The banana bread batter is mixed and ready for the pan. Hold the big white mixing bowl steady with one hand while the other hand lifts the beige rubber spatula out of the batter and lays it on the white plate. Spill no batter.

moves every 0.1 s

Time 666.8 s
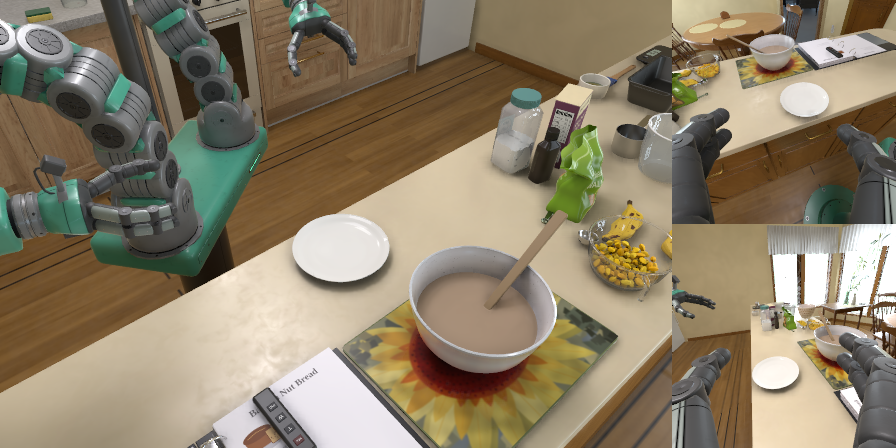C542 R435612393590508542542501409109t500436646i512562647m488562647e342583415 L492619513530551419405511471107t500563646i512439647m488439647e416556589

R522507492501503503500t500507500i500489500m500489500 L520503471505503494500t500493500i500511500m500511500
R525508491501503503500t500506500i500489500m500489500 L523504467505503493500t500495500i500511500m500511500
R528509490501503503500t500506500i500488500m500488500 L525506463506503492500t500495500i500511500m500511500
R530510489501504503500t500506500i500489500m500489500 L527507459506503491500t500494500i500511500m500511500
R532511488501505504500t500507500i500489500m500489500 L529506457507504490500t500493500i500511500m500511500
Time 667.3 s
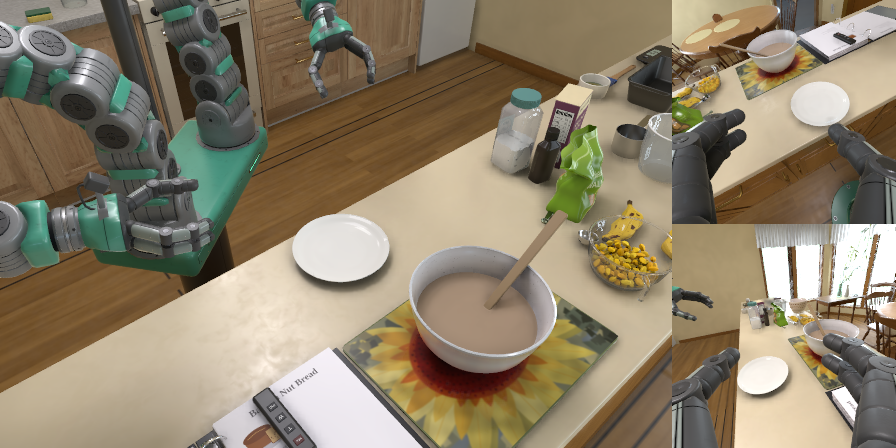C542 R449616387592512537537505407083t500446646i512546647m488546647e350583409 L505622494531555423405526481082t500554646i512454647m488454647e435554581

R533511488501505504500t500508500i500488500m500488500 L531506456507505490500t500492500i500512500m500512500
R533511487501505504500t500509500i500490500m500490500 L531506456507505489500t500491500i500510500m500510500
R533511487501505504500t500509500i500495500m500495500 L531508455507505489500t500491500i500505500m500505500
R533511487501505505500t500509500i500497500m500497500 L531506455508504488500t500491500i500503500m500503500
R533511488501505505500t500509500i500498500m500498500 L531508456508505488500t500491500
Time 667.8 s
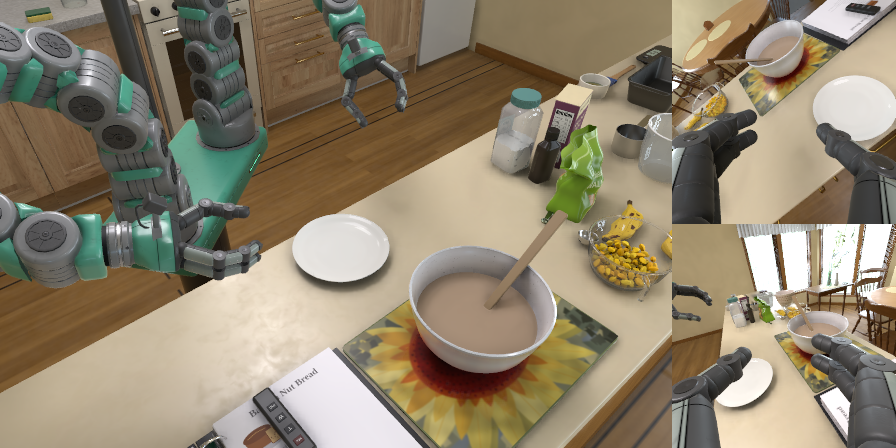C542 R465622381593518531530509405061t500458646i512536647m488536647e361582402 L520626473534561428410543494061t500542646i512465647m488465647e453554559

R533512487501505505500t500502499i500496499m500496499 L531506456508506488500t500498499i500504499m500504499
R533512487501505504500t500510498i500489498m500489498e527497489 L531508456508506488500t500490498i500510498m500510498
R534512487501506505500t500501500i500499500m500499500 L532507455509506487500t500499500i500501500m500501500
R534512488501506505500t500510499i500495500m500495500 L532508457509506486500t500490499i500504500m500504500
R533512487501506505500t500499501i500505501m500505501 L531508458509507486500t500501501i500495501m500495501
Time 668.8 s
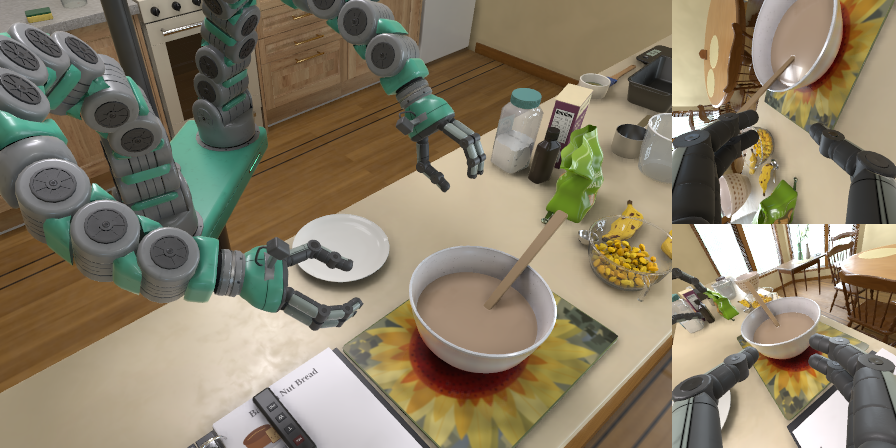C542 R502636367592535515509518402051t500465646i512533647m488533647e392580391 L552634428547566442444574538051t500535645i512466647m488466647e470569508

R534512489502508507500 L523507471510507486500
R533512488502508507500 L521507474510507486500
R533513489502508507500 L520508476510508486500
R533513489502509508500 L519506479510508486500
R531513490502510509500 L516506481510508486500
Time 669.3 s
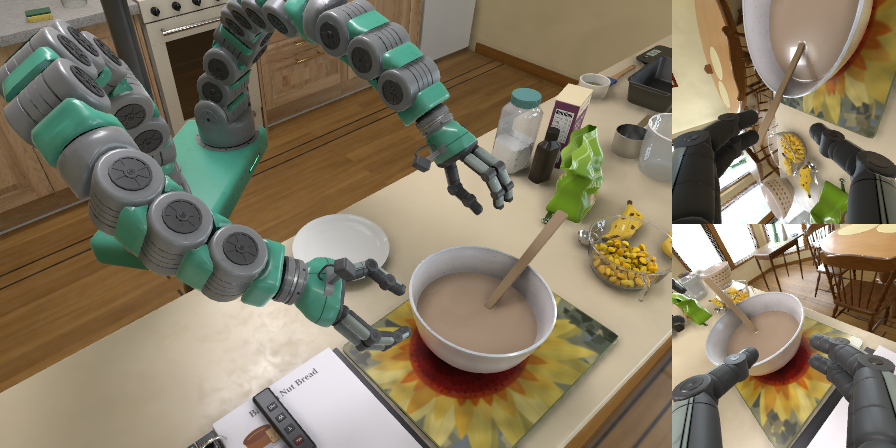C542 R518642362589546505494522403051t500465646i512534647m488534647e412577391 L561637416555565447466575557052t500535645i512466647m488466647e478582497

R529513491503510509500 L514508484510507486500
R525512492503510509500 L512505486510508486500
R521510494502510509500 L511505488510508487500
R518508497502509509500 L510506491509507487500
R512506498502507507500 L506504493507506489500
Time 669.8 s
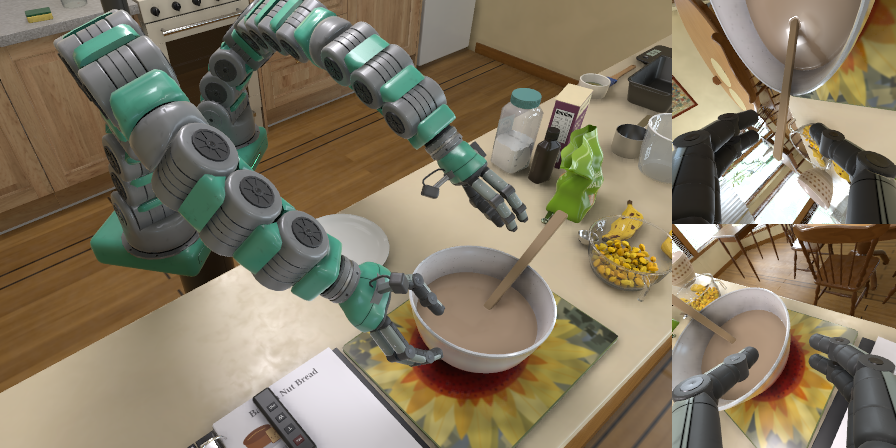C542 R531648358579561493473525407051t500465646i512534647m488534647e434572397 L568641409564559451495567574052t500535645i512466647m488466647e484593492

R507504498501505504500 L503502496505504492500
R503502499500503502500 L502501499503502496500
R501501500
hold
hold
R501501500t500501500i500499500m500499500 L501501500i500501500m500501500
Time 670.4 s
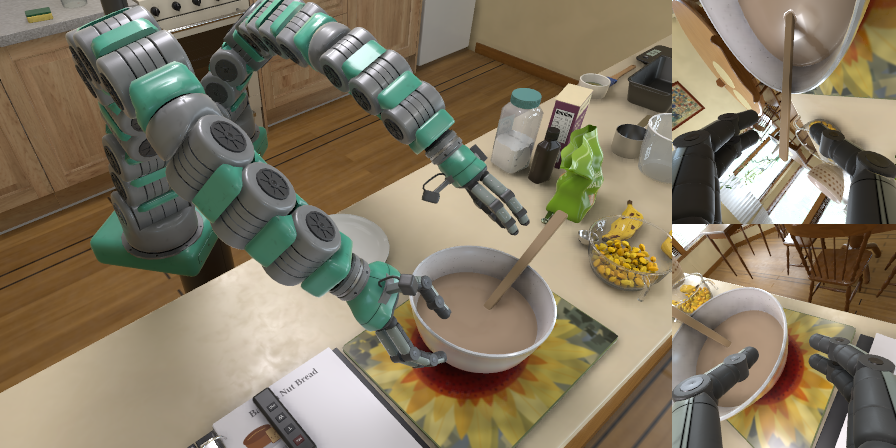C542 R532649358577563491469524408051t500465646i512534647m488534647e439571400 L568641408566558452500564577052t500535645i512466647m488466647e484595491

R504503499 L503503498t500498500i500502500m500502500
R508506499t500503500i500497500m500497500 L506505496t500493499i500505499m500505499
R512511499t500504499 L509509494t500496500i500503500m500503500
R515514498t500510498i500493499m500493499 L511511492t500494499i500506499m500506499
R517516498t500504500i500496500m500496500 L513510490t500499500i500501500m500501500
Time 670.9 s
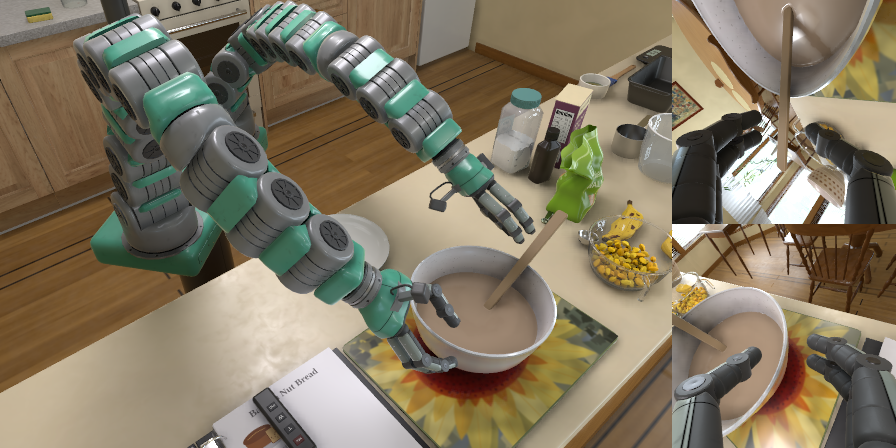C542 R537653357577563491469524408043t500470645i512530647m488530647e443574398 L572645406566558452500564577042t500530645i512470646m488470646e489599490

R517515499t500504499i500496499m500496499 L513510490499499500500t500498500i500502500m500502500
R516513499t500510498i500491498m500491498 L512512493t500491498i500507499m500507499
R514511499t500503500i500496500m500496500 L509509493t500497501i500504501m500504501
R510508499t500502501i500497501m500497501 L507506495t500497501i500504501m500504501
R506505499t500499501i500501501m500501501 L505503497t500501501i500500501m500500501
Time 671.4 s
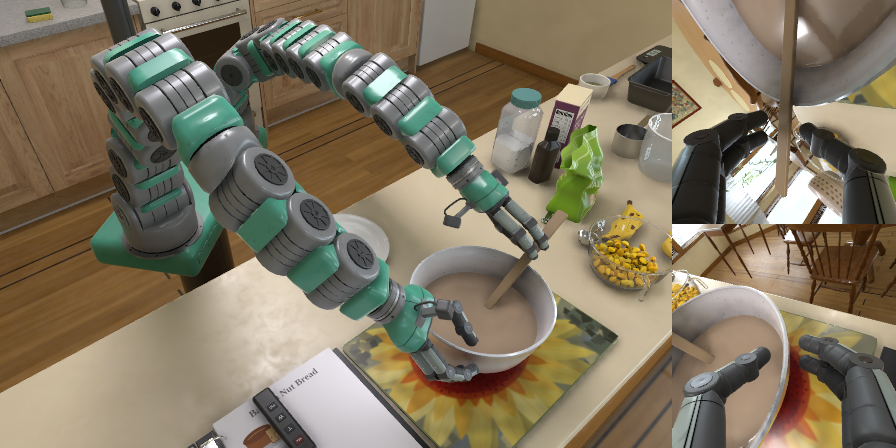C542 R545660356577563491469524408029t500477644i512523646m488523646e450580395 L578650402566558452499564577032t500525645i512476647m488476647e496607488

Rt500508498i500494499m500494499 L502501499t500493498i500506498m500506498
R501500500t500501500i500499500m500499500 Lt500498500i500502500m500502500
Rt500506499i500494499m500494499 Lt500496499i500504499m500504499
Rt500498502i500500501m500500501 Lt500501501i500500501m500500501
Rt500502502i500497501m500497501 Lt500497501i500504500m500504500
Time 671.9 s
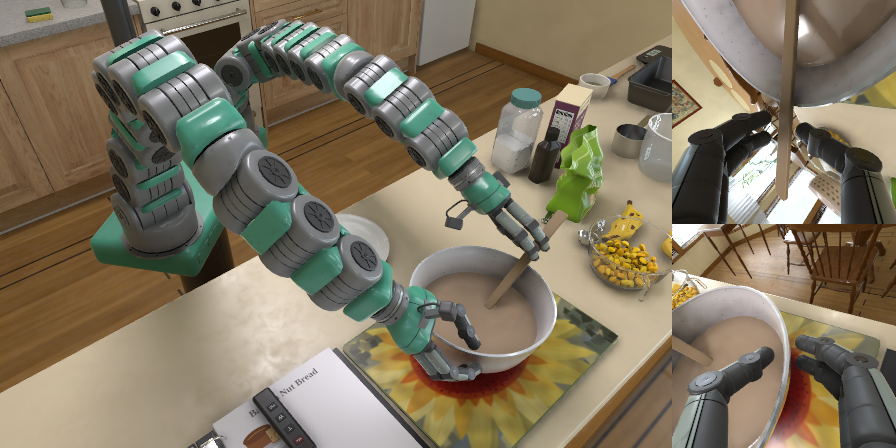C542 R545660356577563491469524408021t500481645i512519646m488519646e451580395 L578650402566558452499564576024t500521645i512479646m488479646e497608487

Rt500502501i500497501m500497501
Rt500504500i500495500m500495500 Lt500496500i500505500m500505500
Rt500505500i500495500m500495500 Lt500495500i500504500m500504500
Rt500505500i500495500m500495500 Lt500495500i500504500m500504500
Rt500505500i500495500m500495500 Lt500496500i500504500m500504500
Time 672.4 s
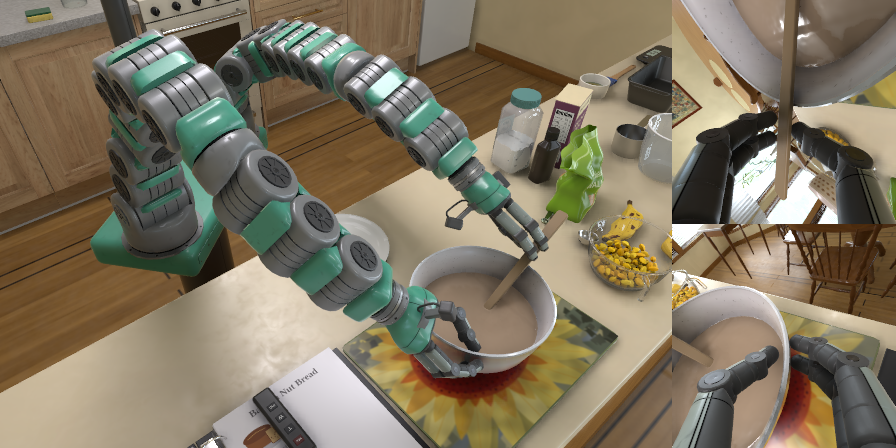C542 R545660356577563491469524408011t500486646i512514647m488514647e451580395 L578650402566558452499564576013t500515645i512485646m488485646e497608487

Rt500505500i500495500m500495500 Lt500501500i500504500m500504500
Rt500505500i500495500m500495500 Lt500501500i500504500m500502500
Rt500505500i500499500m500495500 Li500504500m500499500
Rt500502499i500497499m500497499 Li500505500
Rt500510495i500491496m500491496 Li500505500
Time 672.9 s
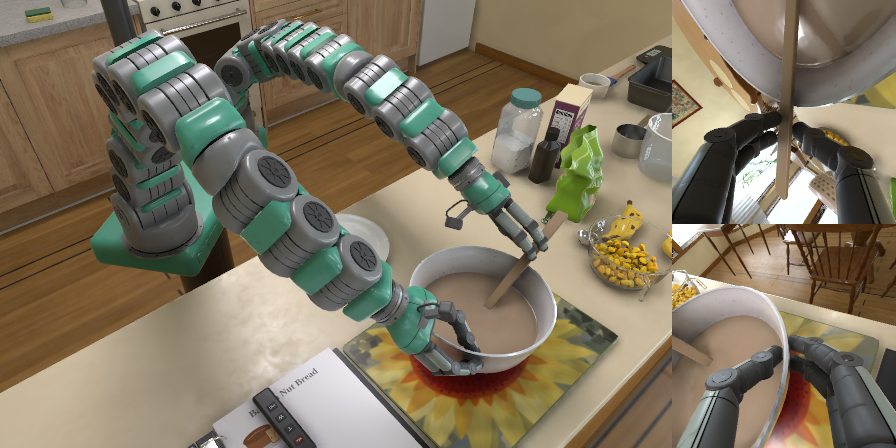C542 R545660356577563491469524408001t500492646i512511647m488510648e450580395 L578650401566558452499564576011t500516646i512490647m488486647e497608487

Rt500517490i500484492m500485492 Lt500494498i500503499m500505499
Rt500521488i500482491m500482491 Lt500485494i500509495m500512496
Lt500478489i500515492m500517493
Ri500482492 Lt500481490i500518491m500516493
Li500520490m500516493
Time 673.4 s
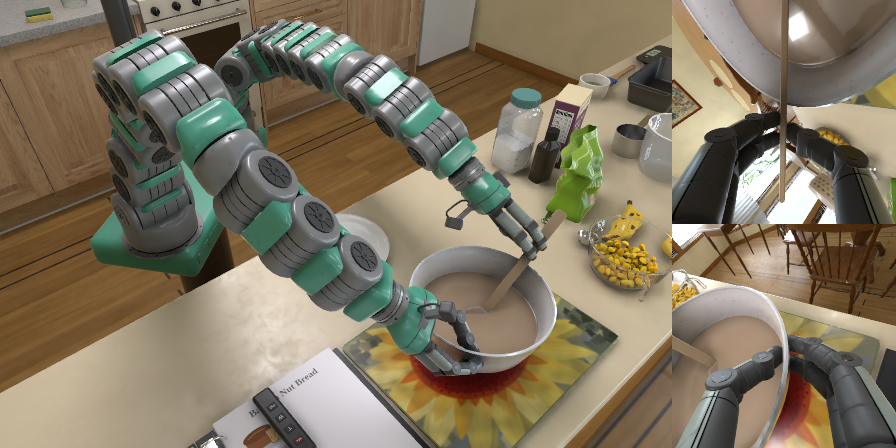C542 R545660356577563491469524408000t500493644i512509646m488508646e451580395 L578650401566558452499565576001t500508642i512490646m488491646e497608487

Lt500485493i500521490
hold
Li500521489
hold
L500499500501500500500
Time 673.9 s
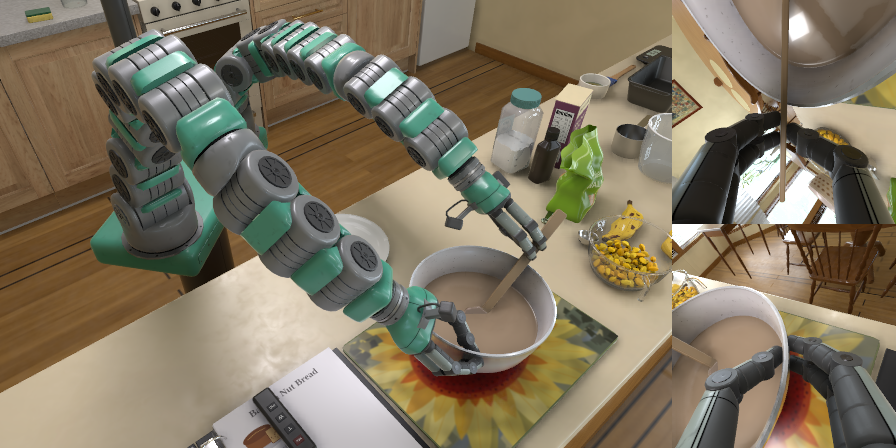C542 R545660356577563491469524408000t500493644i512509646m488508646e451580395 L578650401566558452499565576000t500508643i512491646m488491646e497608487

L499496500502500499500
L497491499504499498500
L495488499505498498500
L494486500505498498500
L494485499505498497500
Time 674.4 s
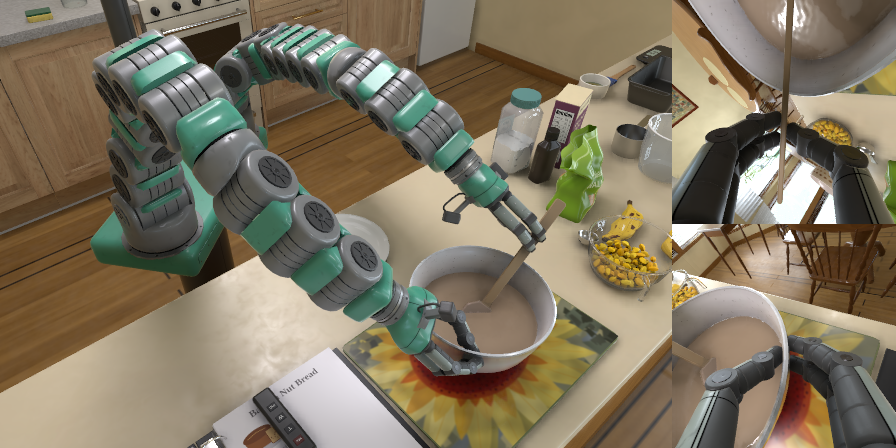C542 R545660356577563491469524408000t500493644i512509646m488508646e451580395 L576644401569559458499559581000t500508643i512491646m488491646e495607485

L494488498506498497500t500486493m500515492
L495489499505498497500
L495490499504498498500
L496489499504498498500
L496491499503499498500
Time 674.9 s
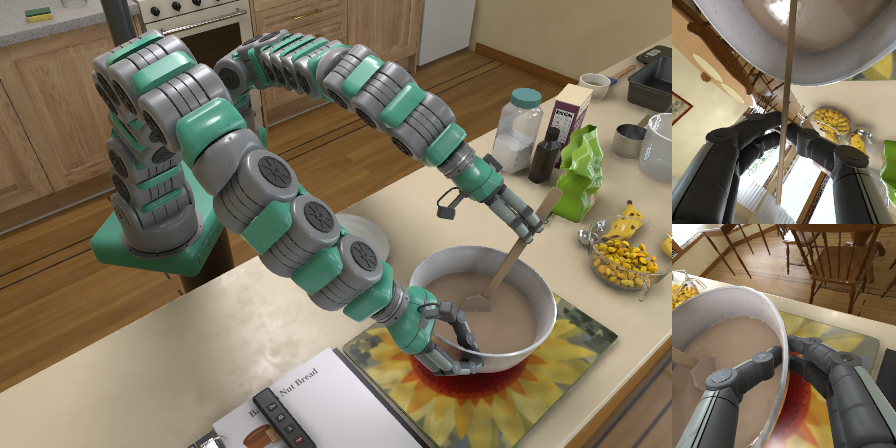C542 R545660356577563491469524408000t500493644i512509646m488508646e451580395 L574639401573559465499552585000t500509643i512492646m488491646e492607480

L497493500503499498500
L496493500503499499500
L497493499503499499500
L497492499502499499500
L497493500502499499500t500487494i500521488
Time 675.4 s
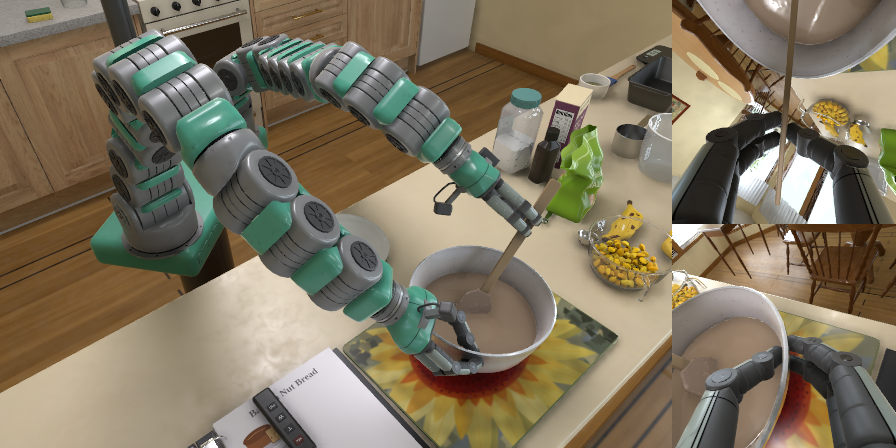C542 R545660356577563491469524408000t500493644i512509646m488508646e451580395 L572635401575558469499548587000t500509643i512492646m488491646e490607477

L497493501502499499500
L497493500502499499500
L498493500502499499500
L497494500502499499500
L499494502
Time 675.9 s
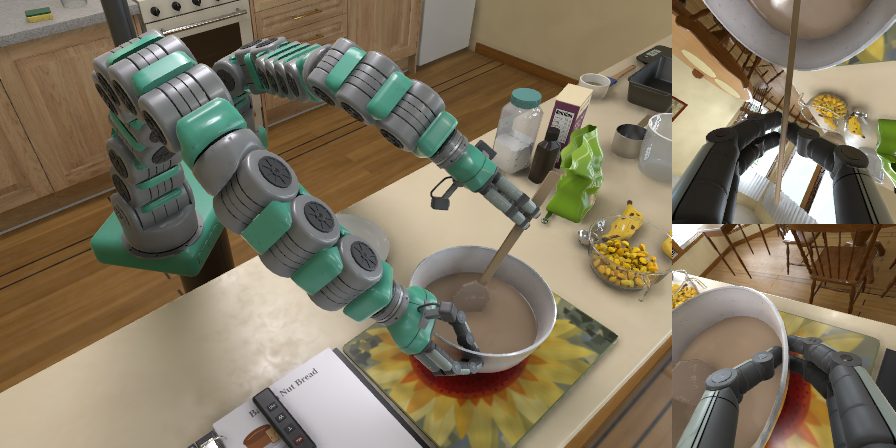C542 R545660356577563491469524408000t500493644i512509646m488508646e451580395 L571631401577558472498545589000t500509643i512492646m488491646e488606475

L500493503
L500493504
L500494504499500501500
L500494505
L500493504
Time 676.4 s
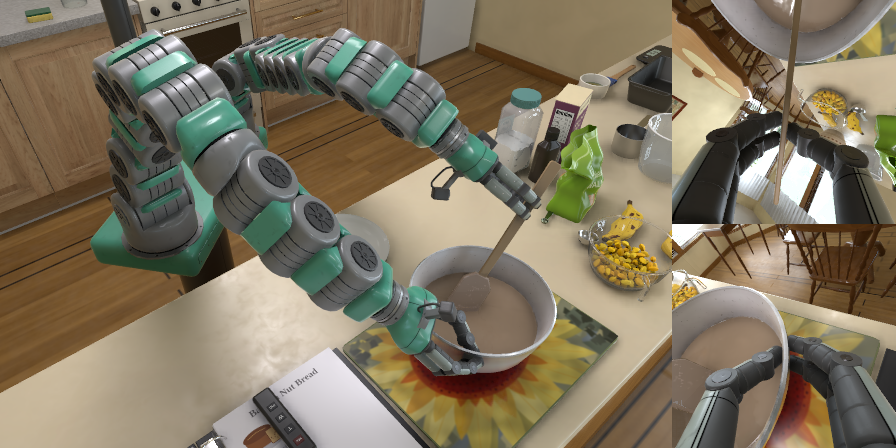C542 R545660356577563491469524408000t500493644i512509646m488508646e451580395 L571628403576558472498546589000t500509643i512492646m488491646e488604476

L500493504500500501500
L500493504t500487495i500521488m500516492
L500492504499500501500
L500492503
L500493504
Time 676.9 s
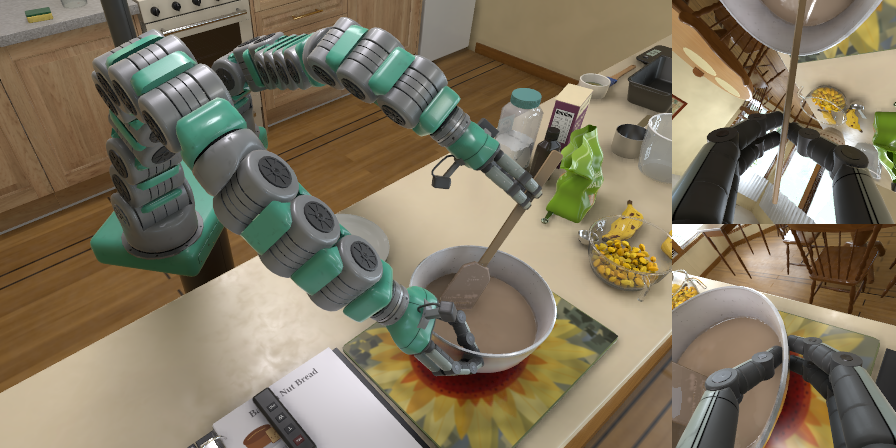C542 R545660356577563491469524408000t500493645i512509646m488508646e451580395 L571624405576559471497546589000t500509644i512493646m488491646e488601478

L500493504
L500493504499500501500
L500493503
L500493503
L499493503
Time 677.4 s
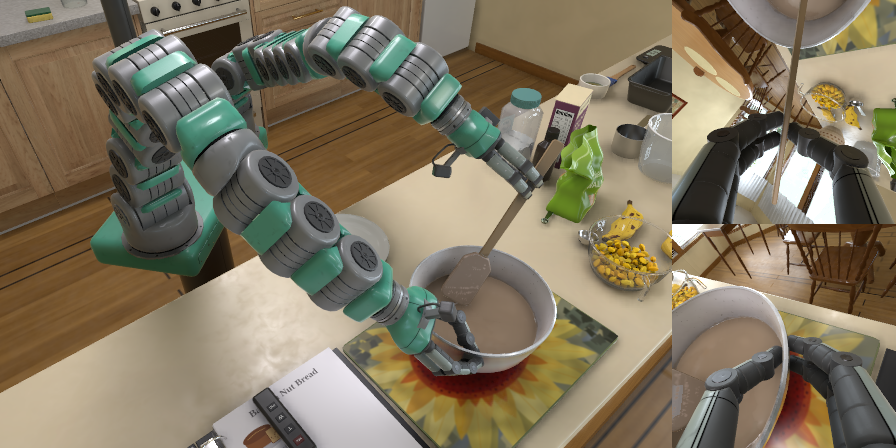C542 R545660356577563491469524408000t500493645i512509646m488508646e451580395 L571621407575559471497547588000t500509644i512493646m488491646e488598479

L500493503500500501500
L500493503
L500494503499500501500
L500492503
L500494502
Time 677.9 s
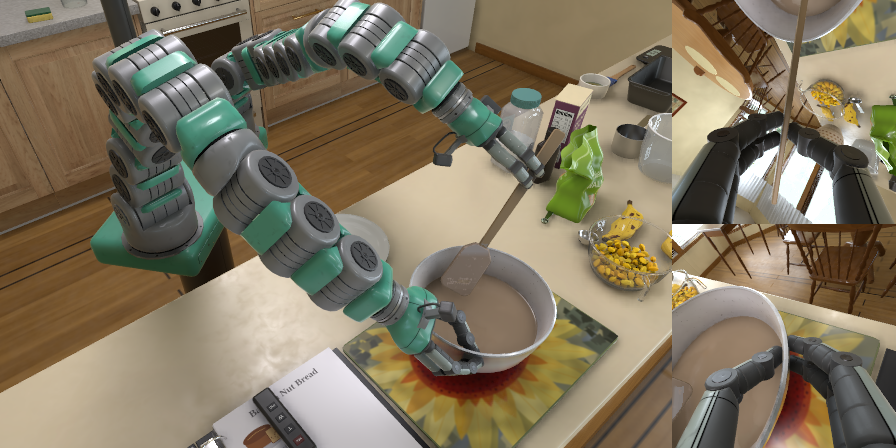C542 R545660356577563491469524408000t500493645i512509646m488508646e451580395 L571617409575560471496548588000t500510644i512493646m488491646e488596480

L500496501
hold
L500499501
hold
hold
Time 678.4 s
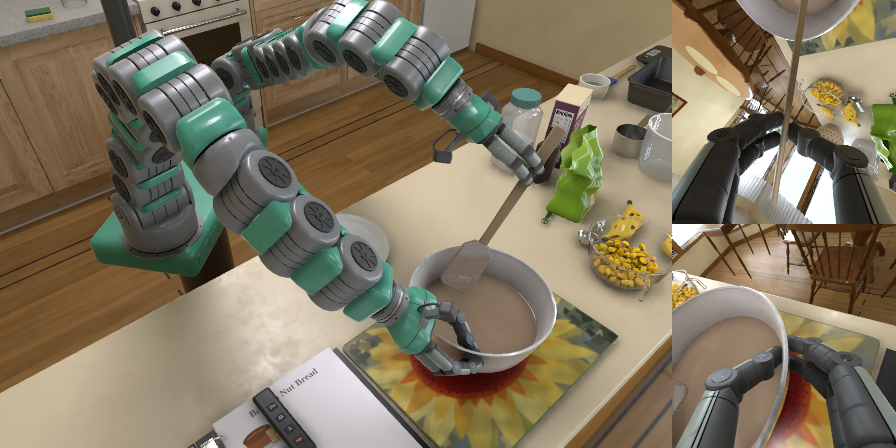C542 R545660356577563491469524408000t500493645i512509646m488508646e451580395 L571616409575560471496548588000t500510644i512493646m488491646e488596481

Lt500487495i500520488m500517491
hold
Le498497499
Le495492500
Le493488500
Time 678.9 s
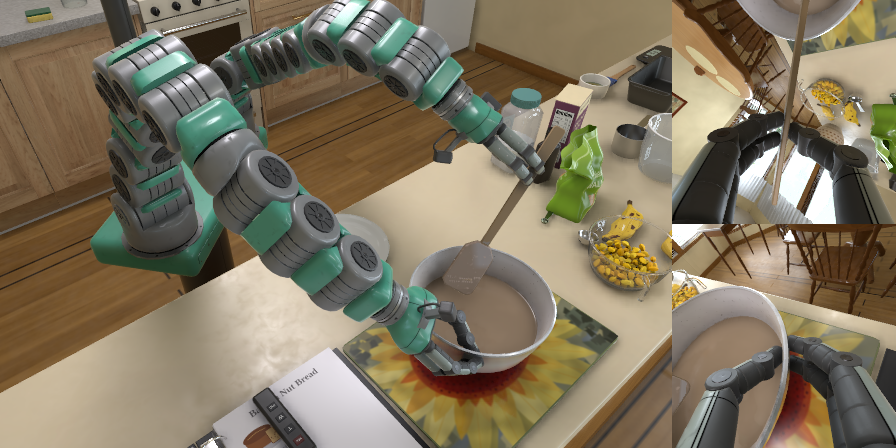C542 R545660356577563491469524408000t500493645i512509646m488508646e451580395 L571616409575560471496548588001t500510644i512494646m488491646e487594481

Le493489499
Le493490499
L502498501498500502500e495488500
L505497502496500504500e503490503
L510498504492501507500e511491510
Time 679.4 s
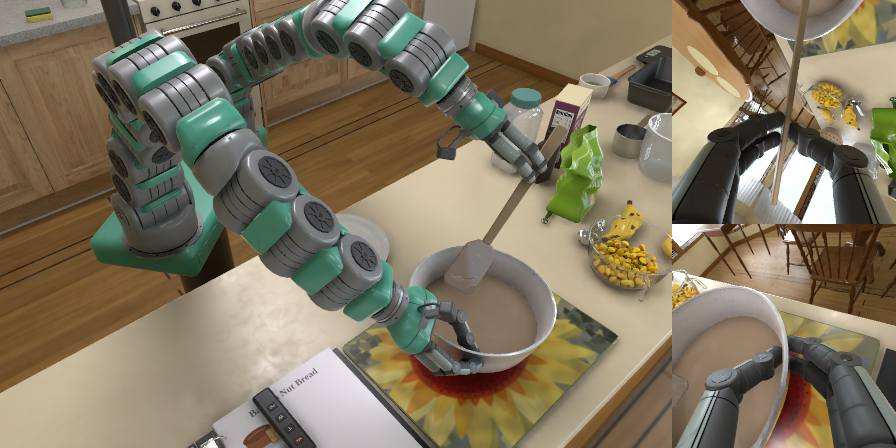C542 R545660356577563491469524408000t500493644i512509646m488508646e451580395 L572616409572562468495551586001t500510644i512494646m488491646e486589481

L513500507488502511500
L515503510486503512500
L514506511485503512500
L510509511484503512500
L507509512483503511500
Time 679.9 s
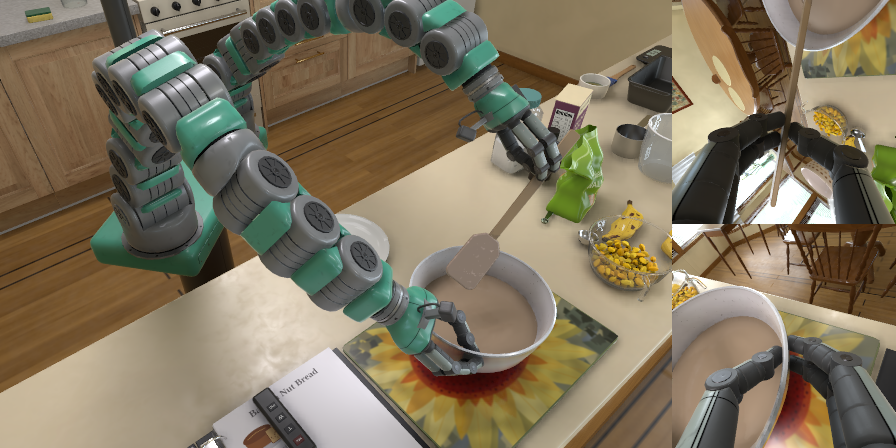C542 R545660356577563491469524408000t500493645i512509646m488508646e451580395 L579619414557564448486569570001t500510644i512494645m488491645e494583493

L505513513484503510500
L503517514484503510500
L499517514483502510500
L496519516483501511500
L491521517484501511500
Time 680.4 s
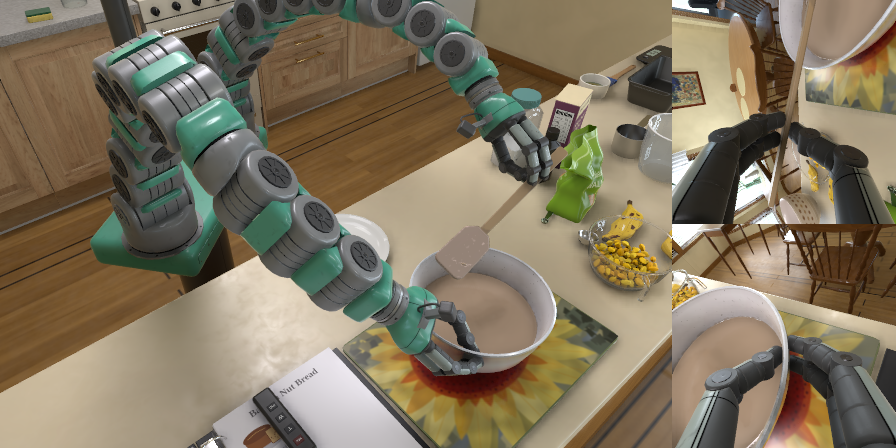C542 R545660356577563491469524408000t500493645i512509646m488508646e451580395 L578628421544555428474584548001t500511645i512495645m488491645e500580510

L484522520485501511500
L476523522488501511500
L469520524491500509500
L465514525495500506500
L463511526
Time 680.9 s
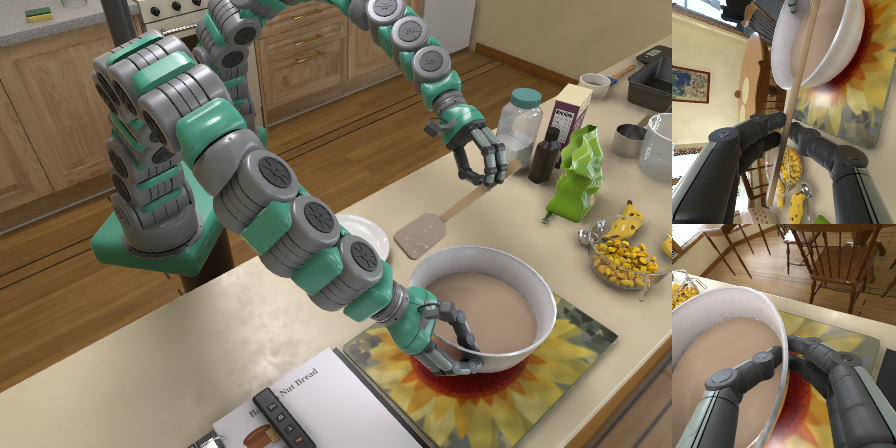C542 R545660356577563491469524408000t500493645i512509646m488508646e451580395 L563638433536546419462586532001t500511645i512495645m488491645e500583532

L463511526t500485493i500517490
L464512527
L466516527
L467517527
L469522525501501501500
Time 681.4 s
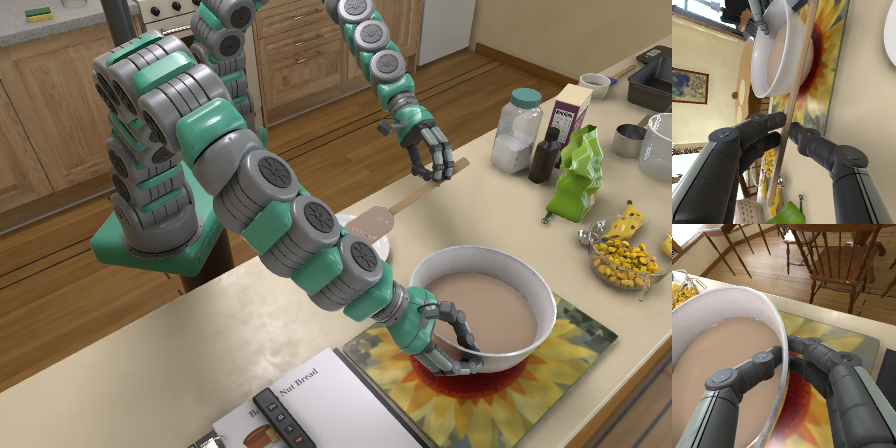C542 R545660356577563491469524408000t500493645i512509646m488508646e451580395 L543646446536546419462586533001t500511645i512495645m488491645e494584551

L469525524
L472527523503501501500
L475531521505501503500
L479535518508501505500
L485536514511501507500
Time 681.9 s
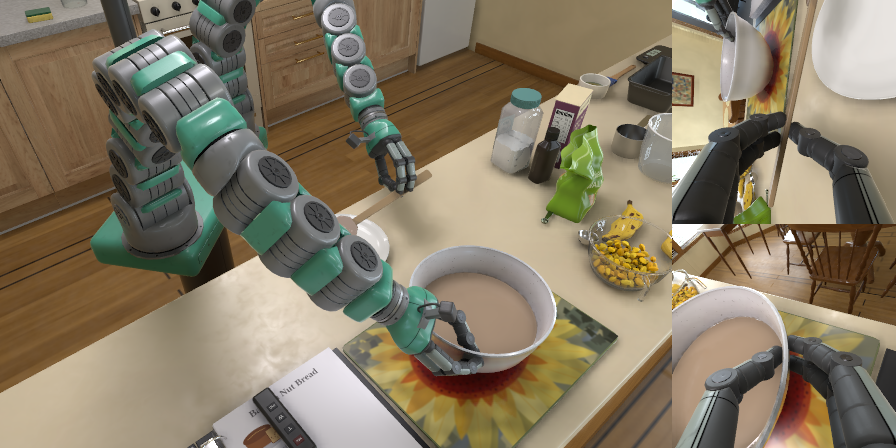C542 R545660356577563491469524408000t500493645i512509646m488508646e451580395 L530659455534552421460583538000t500511645i512495645m488491645e491589561

L489534509511501507500
L494528505509501505500
L498523502506501503500
L500520501
L500516501501500501500
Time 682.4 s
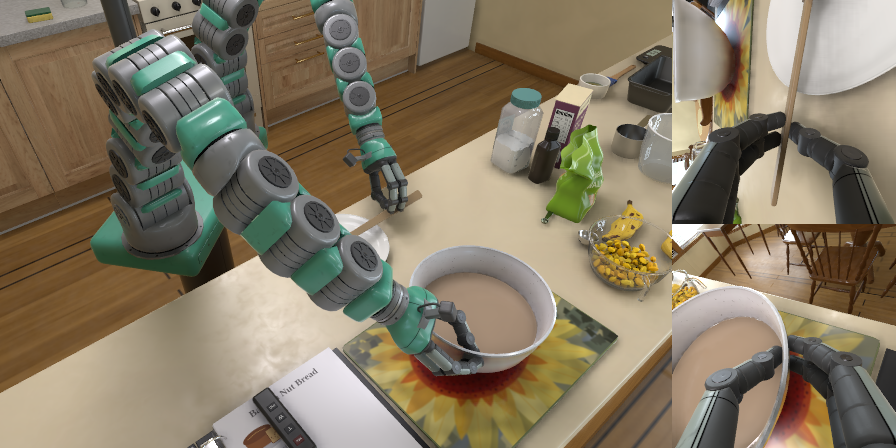C542 R545660356577563491469524408000t500493644i512509646m488508646e451580395 L527675458528564429455575549001t500511645i512495645m488492645e492589554

L499511500
L499507500
hold
hold
hold
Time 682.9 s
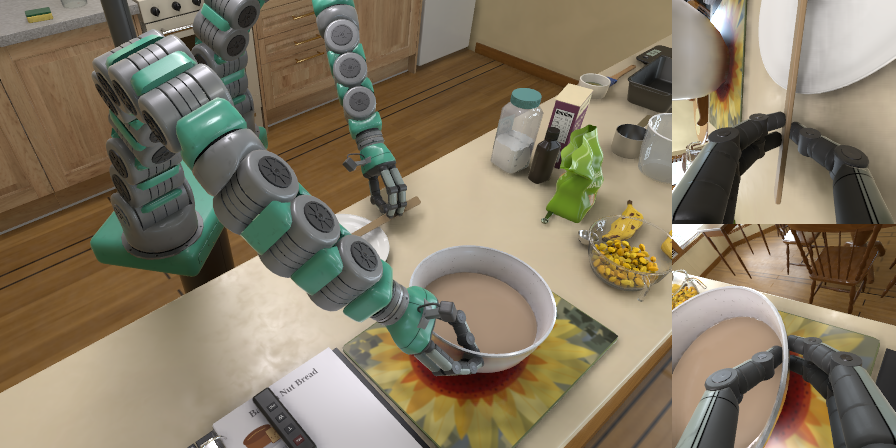C542 R545660356577563491469524408000t500493645i512509646m488508646e451580395 L526678458528564429454574549001t500511645i512495645m488492645e494591554

Lt500489496i500511494m500510495
Lt500497499i500503499m500503499
Lt500501500i500499500m500499500
Lt500501500i500499500m500499500
Lt500502500i500498500m500498500
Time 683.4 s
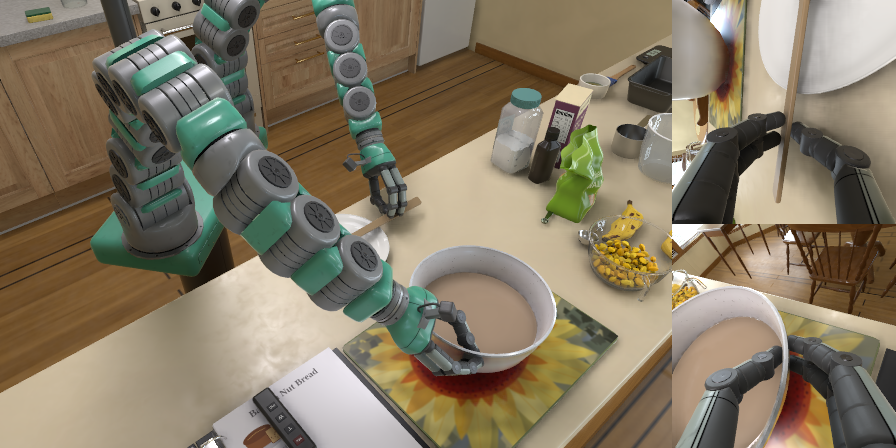C542 R545660356577563491469524408000t500493645i512509646m488508646e451580395 L526678458528564429454574549005t500514645i512493645m488490646e494591554

Rt500519489m500482491 Li500498500m500498500
Lt500507500i500490501m500493500
Lt500514499i500484501m500485500
Lt500518499i500482501m500483500
Lt500516499m500488501
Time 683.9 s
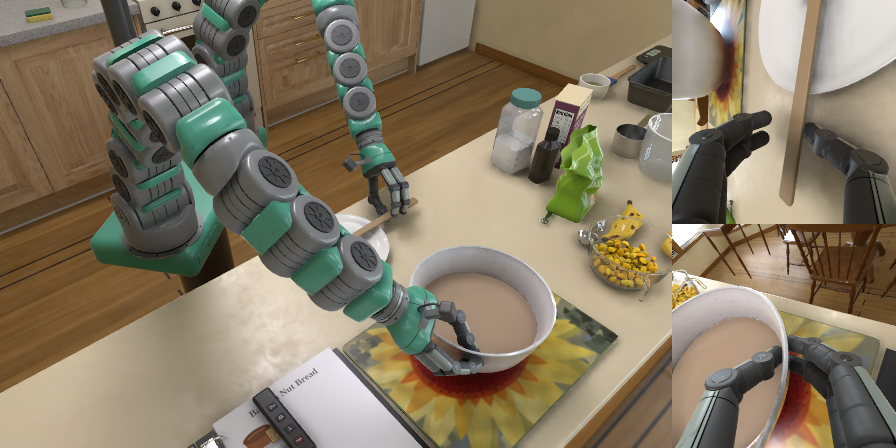C542 R545660356577563491469524408000t500493645i512509646m488508646e451580395 L526678458528564429454574549037t500530645i512477646m488475646e494591554

Lt500511499
Lt500501500i500497500
Lt500497501
Lt500495501i500499500
hold
